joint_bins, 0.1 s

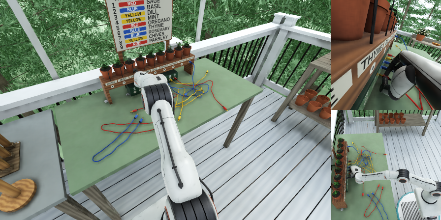R joints 16 61 57 -78 52 108, 863 -372 20, 38 -19 -90, 0 -98 21, 0, tips 27 52 155, 26 80 157, 9 64 88, -14 62 79, -31 60 71. Torso joints 471. Base. Head -33 44. Camera 12 111 721, 60 -39 -69, -54 -84 0

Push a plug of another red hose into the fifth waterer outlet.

128 129 126 129 129 127 0 128 128 128 128 128 128 128 128 128 128 128 128 128 128 128 128 128 128 128 128 128
